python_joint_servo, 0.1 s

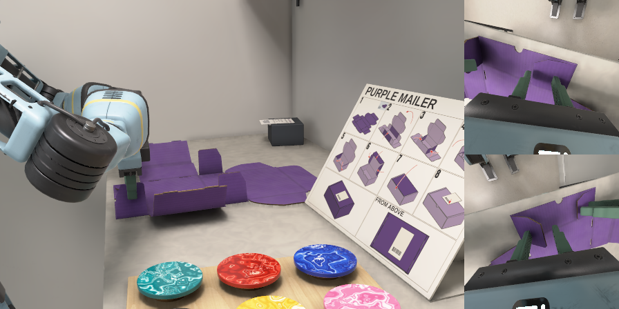R joints 58 32 -73 114 -121 75 -101, 358 -40 59, 4 37 -93, 9 92 37, 42. L joints 43 36 -54 108 62 -82 48, 371 113 28, -4 -37 -93, 11 92 -37, 42. Torso joints 505. Base. Camera 242 -1061 397, 32 91 -26, 94 -34 -4
right.servo_j([1.017, 0.562, -1.269, 1.982, -2.112, 1.309, -1.761])
right.gripper.move(0.042)
left.servo_j([0.753, 0.624, -0.936, 1.894, 1.076, -1.428, 0.830])
left.gripper.move(0.042)
torso.move(0.505)
base.move(0.000, 0.000, 0.000)

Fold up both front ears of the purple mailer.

right.servo_j([0.999, 0.504, -1.296, 1.914, -2.155, 1.280, -1.763])
left.servo_j([0.749, 0.624, -0.936, 1.889, 1.079, -1.421, 0.824])
